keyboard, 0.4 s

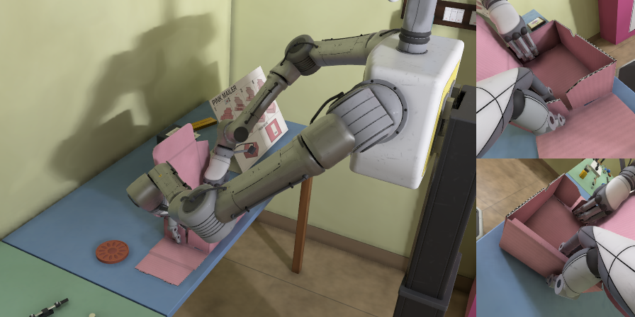R -31 1025 1477, 1 99 11, -45 10 -89, 3, tips 17 41 132, 23 60 133, 6 60 132, -11 61 130. L -142 1032 1270, 11 99 -13, -48 -6 -87, 0, tips 17 -43 134, 23 -56 135, 6 -56 133, -12 -56 130. Base. Camera 1051, 2 51 86, 100 -3 0

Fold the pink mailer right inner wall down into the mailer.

R> w1 x3 ring 0 -1 -1 L> r8 thumb -4 34 16 index 3 -18 8 middle 1 -7 3 ring -1 -1 -1
